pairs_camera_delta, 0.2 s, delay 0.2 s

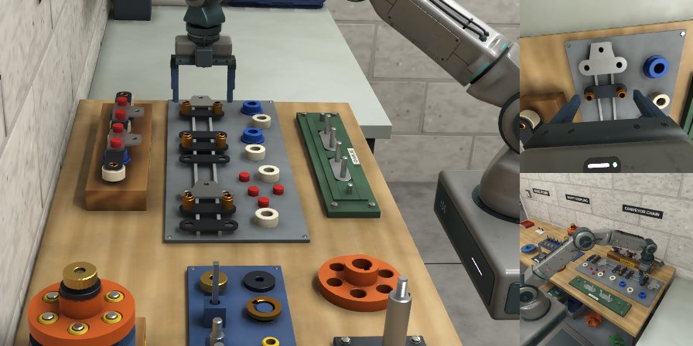R -116 -158 1763, -4 89 45, 100 0 9, 98. Base. Camera 698, 5 -89 -44

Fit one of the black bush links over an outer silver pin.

position x=-2 y=+18 z=+9 rotation rx=+0.0 ry=+0.0 rz=+0.0 | base forward=+0 left=+0 turn_left=+0.0
